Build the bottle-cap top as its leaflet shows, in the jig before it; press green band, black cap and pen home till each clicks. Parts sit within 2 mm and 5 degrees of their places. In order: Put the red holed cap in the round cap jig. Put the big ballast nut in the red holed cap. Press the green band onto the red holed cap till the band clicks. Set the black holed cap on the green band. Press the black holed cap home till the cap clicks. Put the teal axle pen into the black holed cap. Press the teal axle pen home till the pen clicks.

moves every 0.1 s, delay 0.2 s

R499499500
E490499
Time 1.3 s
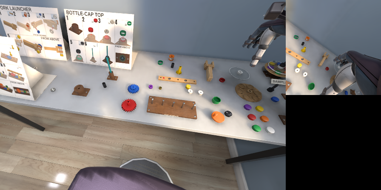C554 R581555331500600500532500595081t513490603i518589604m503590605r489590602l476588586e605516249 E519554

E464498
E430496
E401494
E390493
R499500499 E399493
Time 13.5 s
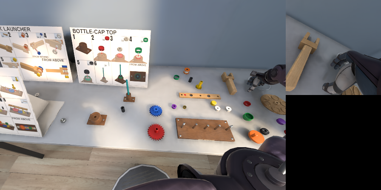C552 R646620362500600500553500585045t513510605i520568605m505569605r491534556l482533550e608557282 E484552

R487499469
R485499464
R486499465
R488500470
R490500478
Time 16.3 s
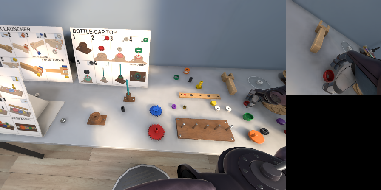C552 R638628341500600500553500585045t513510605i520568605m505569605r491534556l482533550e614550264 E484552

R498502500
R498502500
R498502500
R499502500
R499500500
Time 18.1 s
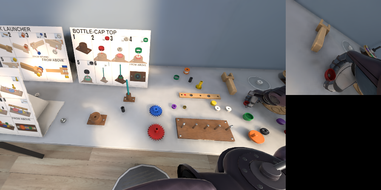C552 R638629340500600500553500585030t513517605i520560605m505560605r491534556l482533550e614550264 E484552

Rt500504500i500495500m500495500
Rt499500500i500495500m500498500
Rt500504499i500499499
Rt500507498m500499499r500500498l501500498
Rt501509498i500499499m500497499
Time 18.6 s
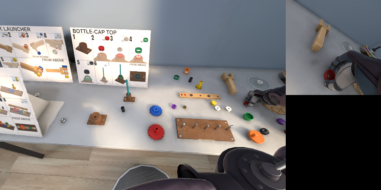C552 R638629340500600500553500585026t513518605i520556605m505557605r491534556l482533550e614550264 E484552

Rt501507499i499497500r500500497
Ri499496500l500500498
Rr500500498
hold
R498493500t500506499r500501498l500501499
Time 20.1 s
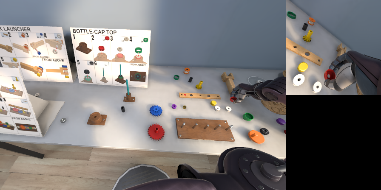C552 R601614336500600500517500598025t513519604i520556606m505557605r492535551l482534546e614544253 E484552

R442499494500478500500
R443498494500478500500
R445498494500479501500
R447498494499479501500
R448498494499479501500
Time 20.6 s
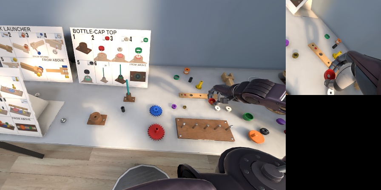C552 R577613333500600501485499599025t513519604i520556606m505557605r492535551l482534546e614545257 E484552

R448498494500479500500
R448498494500479500500
R448498494500479500500
R448498495500479501500
R449498495500480501500
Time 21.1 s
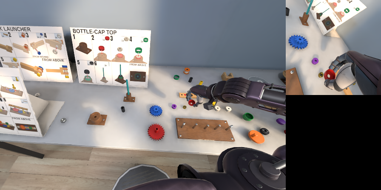C552 R551612330501600500451500587025t513519604i520556606m505557605r492535551l482534546e613550269 E484552

R448498494500480500500
R447498494500479500500
R446498494500479500500
R446498494500479501500e474517543
R446498493500479501500
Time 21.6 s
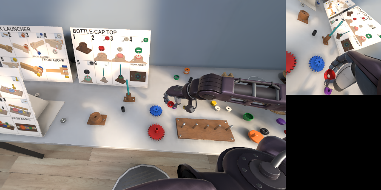C552 R523611327500600500421500562025t513519604i520556606m505557605r492535551l482534546e606559287 E484552

R444497493500479500500
R443497493500480500500
R440497493500479500500
R439497493500480500500e450510540
R438497492500481500500e445506537
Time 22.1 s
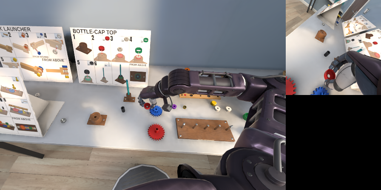C552 R496610323500600500405500530025t513519604i520556606m505557605r492535551l482534546e587567309 E484552

R438497492500482501500
R438498492500484501500
R439497492500489501500
R440498492
R439500492
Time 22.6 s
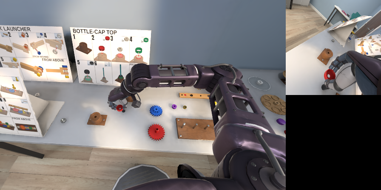C552 R466609319500600499400500505025t513519604i520556606m505557605r492535551l482534546e558570324 E484552

R446507493501500500500
R457514494
R472518496e474508498
R487517498
R496513500
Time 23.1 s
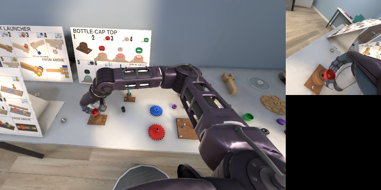C552 R445614317501600500400501504025t513519604i520556606m505557605r492535551l482534546e534573326 E484552

hold
R500502499
hold
hold
hold
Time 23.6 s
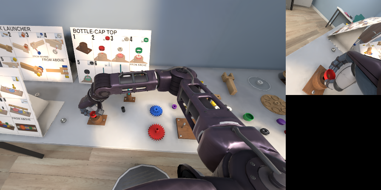C552 R444617317500600500400500505025t513519604i520556606m505557605r492535551l482534546e534575325 E484552

hold
hold
R500500499
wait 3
R500501499
R501503499
R501504499
R501505499
R500504499
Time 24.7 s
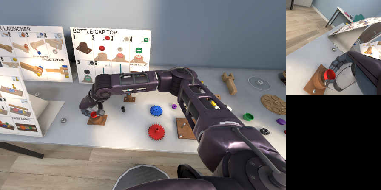C552 R445618317500600500400500504025t513519604i520556606m505557605r492535551l482534546e534576325 E484552

R500504499
R499503499
R499503499
hold
R500502499
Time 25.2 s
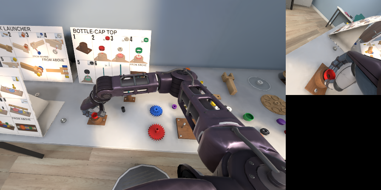C552 R445620317500600500400500505025t513519604i520556606m505557605r492535551l482534546e534577325 E484552

hold
hold
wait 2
R500500499
hold
hold
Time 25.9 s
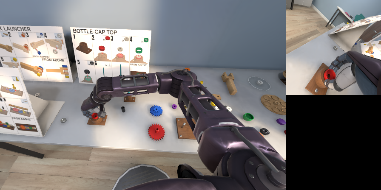C552 R445620317500600500400500504025t513519604i520557606m505557605r492535551l482534546e534577325 E484552

Rt500503500i500498500m500498500
Rt500499500i500499500m500499500
Rt500498500i500502500m500502500
Rt500496500i500504500m500504500
Rt500494500i500508500m500507500r500500501l500500501
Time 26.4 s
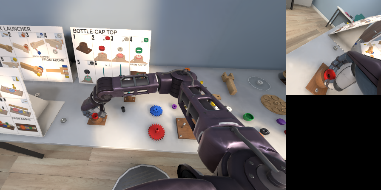C552 R445620317500600500400500505026t513518605i520557606m505557606r492535551l482534546e534577325 E484552

Rt500497500i500508500r500500502
Ri500506499r500500503
Ri500501500r500500502l500500501
R499499498i500499500r500500502l500500501
Rl500500501
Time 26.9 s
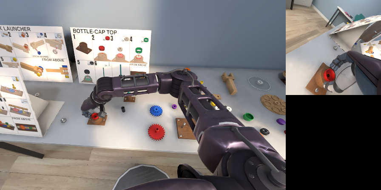C552 R445620317500600500400500505039t513514605i520566605m505564606r492535553l482534547e535577325 E484552

Rl500500501
Rr500500501
hold
R499498499t500498500i500502500m500502500r500499501l501500501
R497488499
R491477499
R475475498l500499500
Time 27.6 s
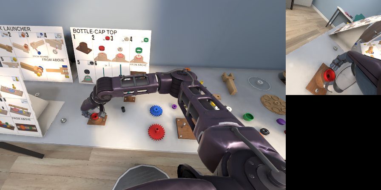C552 R445619317500600500400500505040t513513605i520566606m505566606r492534555l482534549e534576325 E484552

R458479498
R446489498l500499500
R441497498l500500501
R442504497e445489484
R445508497e446489480
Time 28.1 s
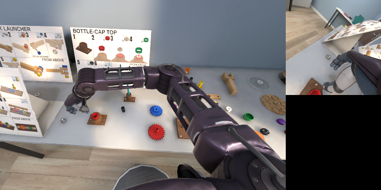C552 R428610316500600500400500504042t513512605i520566606m505566606r492534555l482533549e514571323 E484552

R454513498e455494479
R465518498
R480519499
R491516500
R498510500
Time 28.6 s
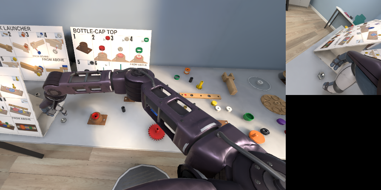C552 R406616315501600499400501504042t513512605i520567606m505566606r492534555l482533550e495570313 E484552

hold
hold
hold
hold
R501503500500508500500
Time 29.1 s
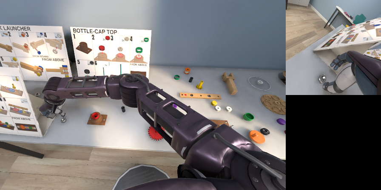C552 R404619315500600500400500504042t513512605i520567606m505566606r492534555l482533550e494571312 E484552

R502507500500516500500
R502509500500520500500
R501508499500521500500
R501507499500521500500
R500507499501520500500
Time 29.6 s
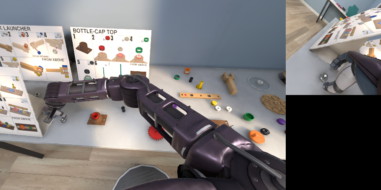C552 R405623316500600500404500528042t513512605i520567606m505566606r492534555l482533550e494573312 E484552

R500509499501517500500
R500511499500513500500
R501511499500508500500
R500508500
hold
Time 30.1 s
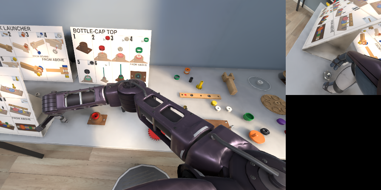C552 R405627316500600500415500552042t513512605i520567606m505566606r492534555l482533550e493576310 E484552

R500501499
hold
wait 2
Rt500512500i500488500m500487500
hold
Rt500512500i500486500m500487500
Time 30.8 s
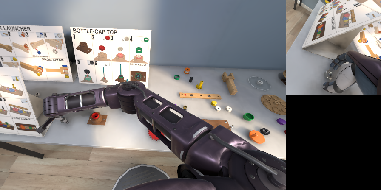C552 R405628316500600500415500553041t513512605i520566606m505566606r492534555l482533550e492576309 E484552

Rt500507499m500493499
Rt500499499i500498499m500497499
Rt500505498i499496498m500498498l501500499
Rt501511497i499494498m500496498r500500498l501500498
Rt502516496i499493498m500495498
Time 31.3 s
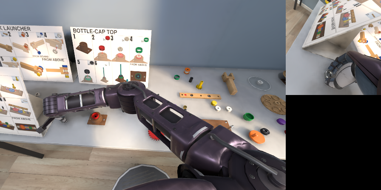C552 R405628316500600500415500552018t513522604i520553605m505551605r492534555l482533550e492576309 E484552

Ri499492498r500500497l500500498
Ri498491497m500494498l500500498
Ri498490497r500500498
Rr500500498l501500498
Rt502512497i498491498m499496499r500500498
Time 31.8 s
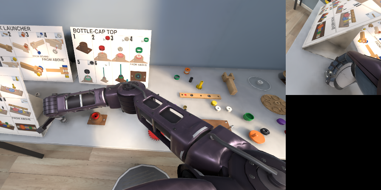C552 R405628316500600500415500552015t513525604i520553606m506551605r492533552l482533547e492576309 E484552

R501498500t501510497i498493498m499497499r500500498l500500498
R502487500500499500500r500500498l500500498
R506474500500497500500r500501498
R519465500500493500500l500501498e522478521
R535464500500489500500
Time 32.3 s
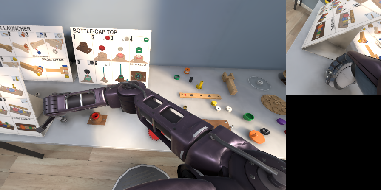C552 R406624316500600500414500551015t513524604i520554606m505550605r492533549l482533544e494574311 E484552

R549470501500486500500t502511497i499492498r500501499
R556479501500484500500t502513496i499491497m500496498l500501500
R558487502499484500500t502514496i499490497l500501500
R557492501499486499500r499501499
R549499501499490499500
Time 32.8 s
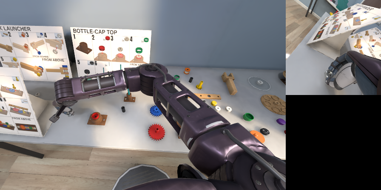C552 R426612316499600501406499533015t513525604i520553606m505550605r492535548l482535543e517567324 E484552

R540506500
R524512499e525502502
R511513499500499499500e511503500
R502508499
hold
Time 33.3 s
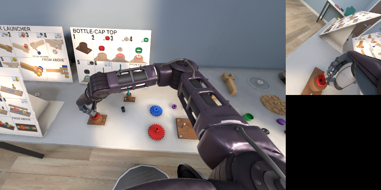C552 R445614317499600500402499522015t513525604i520553606m505550605r491536547l482535543e534568327 E484552

hold
hold
R499501499
R499503499500501500500
R499505499
R500506499
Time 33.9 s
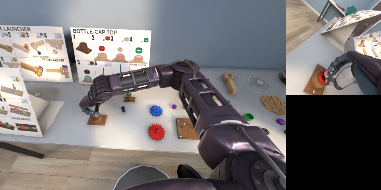C552 R445616317500600500402500522015t513525604i520553606m505550605r491536547l482535543e534569327 E484552

R500505499
R499504499
R499503499
R499503499i498489496m501497499r500501500
hold
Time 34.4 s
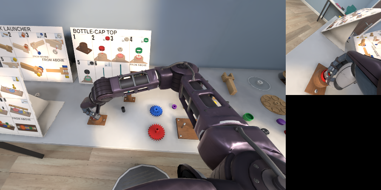C552 R445618317500600500402500522015t513525604i520553606m505550605r491536547l482535543e534571326 E484552

hold
hold
Rt501507498i499495498m500498499
Rt500501500i500500501m499500500
Rt500498500i500502500m500502500
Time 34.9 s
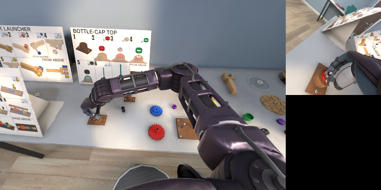C552 R445619317500600500402500522015t513524604i520553606m506550605r491536547l482535543e534571326 E484552

Rt500496500i500504500m500504500
Rt500493500i500507499m500510500r500500501l500500501
Ri499506499r500497503l500498504
Rt500498500m500506500r500499503l500499503
Ri499501500r500499505l501498504
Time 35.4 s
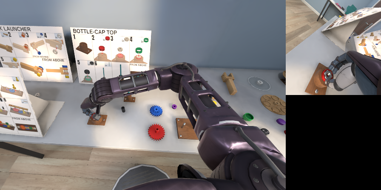C552 R445619317500600500402500522027t512519604i521559606m505557605r491536548l482535543e534571326 E484552

Rr500500504l501499503
Rr500499504l501499503
Ri500499500
Rl500500501
Rr500500501l500500501
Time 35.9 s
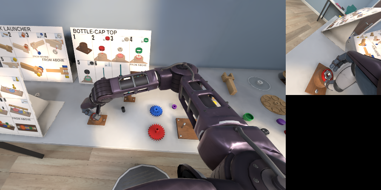C552 R445619317500600500402500522030t513518604i520561605m505561605r491534555l482533550e534571326 E484552

R500498499t500493500i500506500m500506500
R504488500t500490500i500510500m500509500
R510478501
R526477504
R543482506
R554490509m500501500
R557497509
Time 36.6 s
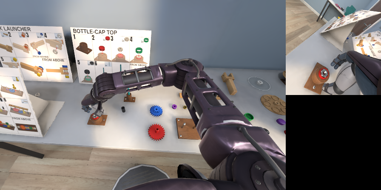C552 R455611319500600500402500522049t512509604i520570605m505570605r491534555l482533550e544567327 E484552

R558501510e561493485
R558501511e560490481
R557501513499503499500
R556501517499506499500
R555501522500510499500
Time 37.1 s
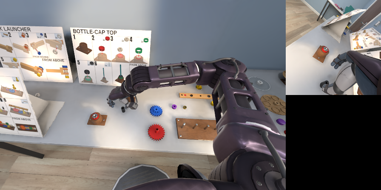C552 R483609325499600500403499523050t512508604i520570605m505570605r491534555l482533550e572562320 E484552

R552501526500512500500
R549501530500515500500
R546501534500516500500
R543501537500517499500
R542501540500518499500e513495486
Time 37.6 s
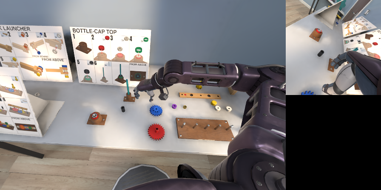C552 R508610339499600500410499544050t512508604i520570605m505570605r491534555l482533550e592560306 E484552

R540501543500518499500e510494490
R538501544501518499500e505495495
R536501545501518499500
R536501545500519500500
R537501545500518500500
